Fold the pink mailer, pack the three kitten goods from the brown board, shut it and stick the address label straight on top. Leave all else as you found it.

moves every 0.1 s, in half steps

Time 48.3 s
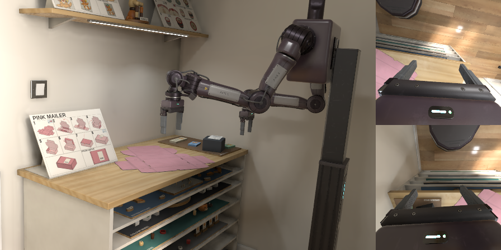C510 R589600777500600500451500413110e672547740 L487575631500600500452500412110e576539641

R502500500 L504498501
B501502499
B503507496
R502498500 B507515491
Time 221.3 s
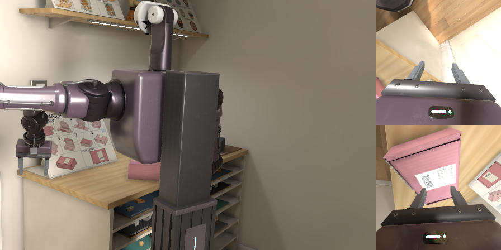C510 R459611689489590543402483510061e528602620 L368610574485593532404494473070e367531480

R502500500500500500509e485512474
R501502504486490489500e454508495
R498504508466478475511
R496514507464478474500
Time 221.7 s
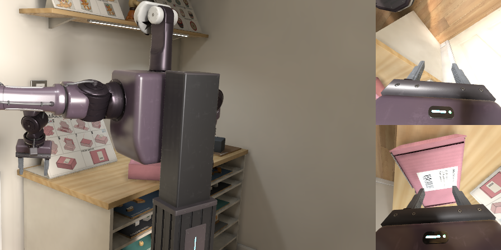C510 R458612690494595531400493504071e519603619 L368610574485593532404494473070e367531480

R497528504478486485500
R502526498491494494500e483500492
hold
hold
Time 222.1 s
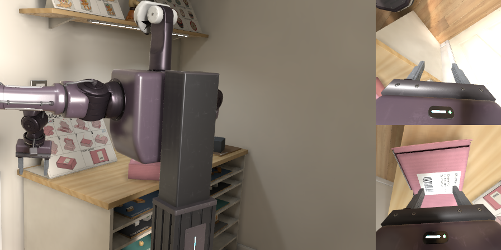C510 R458616691500598521400500498072e514602620 L368610574485593532404493473070e367531480

hold
hold
hold
R500510500
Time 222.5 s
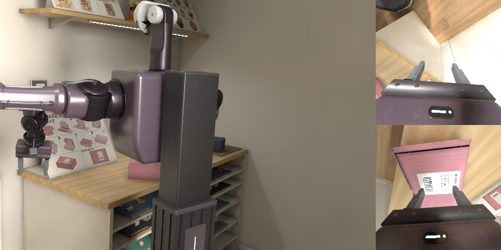C510 R458617691500598521400500498072e514602620 L368610574485593532404494473070e367531480

R498520500500498502500
R498524498
R502522498
R502518500
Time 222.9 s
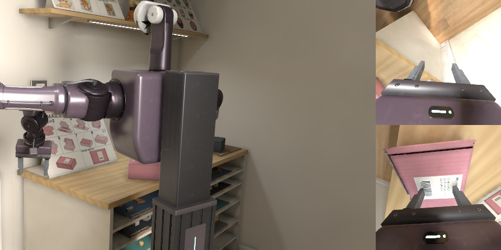C510 R457621691499598520400500497072e514603618 L368610574485593532404494473070e367531480

R502512500
hold
R502510498
R502510498500500498500
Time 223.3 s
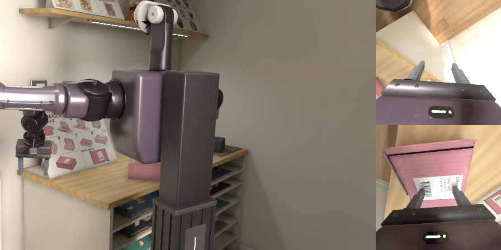C510 R457622691498598521400499497072e514603617 L368610574485593532404494473070e367531481

hold
hold
R502484500504500501500
R502458502513500507500
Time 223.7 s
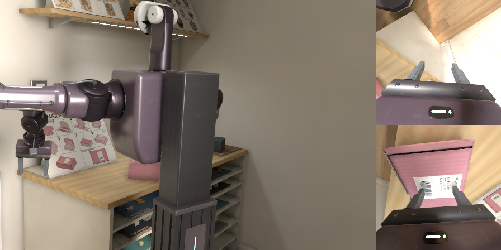C510 R457620691497597524400497497072e514603617 L368610574485594532404494473070e367531481

R505428497529500516500
R511412486542500525500
R520408471547500528500
R526414460545502528500
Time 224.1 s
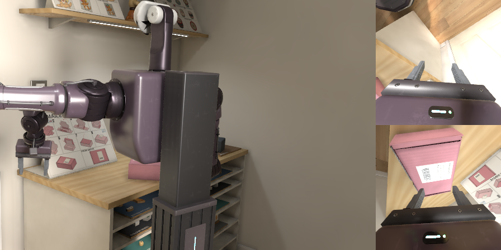C510 R460601687480583552402481494072e526605612 L368610574485593532404494473070e367531480

R526432462536502522500
R522452470527500516500
R512474482514498509500
hold
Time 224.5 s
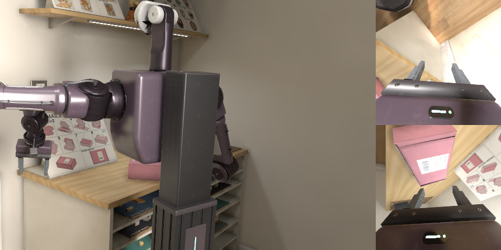C510 R463592681472571565405472489072e542603607 L368610574485593532404494473070e367531481

hold
hold
hold
hold
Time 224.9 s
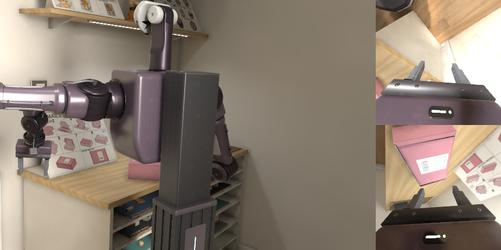C510 R463592681472571565405472489072e542603606 L368610574485593532404494473070e367531481

hold
hold
hold
hold
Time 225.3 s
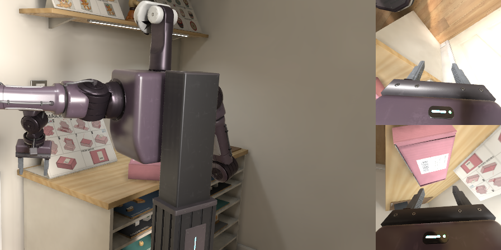C510 R463592681472571565405472489072e542603606 L368610574485593532404494473070e367531481

hold
hold
hold
hold
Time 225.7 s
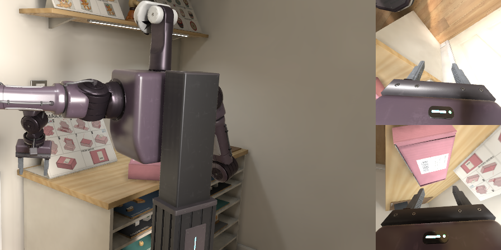C510 R463592681472571565405472489072e542603606 L368610574485593532404494473070e367531481

done
